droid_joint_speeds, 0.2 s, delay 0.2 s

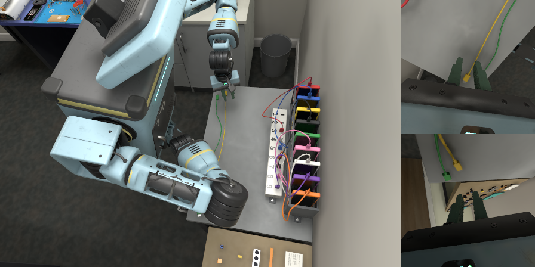R joints 92 11 -137 135 58 -115 21, 235 -232 74, 40 -65 -65, 87 48 5, 19. L joints 87 60 -110 143 51 -73 19, 258 216 76, 10 -6 -99, -94 -32 -7, 23. Torso joints 492. Base. Camera 425 -454 1025, -23 44 -87, 97 20 -16

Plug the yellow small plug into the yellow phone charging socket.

[-0.13, -0.42, -0.36, -0.39, 0.14, 0.16, 0.11, 0.82, -0.09, 0.35, -0.24, -0.10, -0.16, 0.16, -0.72, 0.79, -0.002, 0.000, 0.000, 0.00]
